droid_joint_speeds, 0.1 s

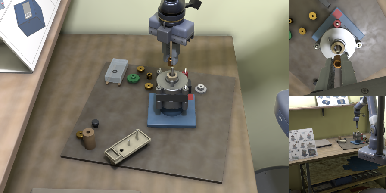R joints 26 27 86 0 68 -64, 450 -192 209, -1 0 -100, -62 78 0, 15. Torso joints 476. Camera 823 742 942, -23 -72 -65, -95 32 -2

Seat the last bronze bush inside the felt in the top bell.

[0.01, -0.01, 0.03, 0.00, -0.02, -0.01, 1.00, 0.000]
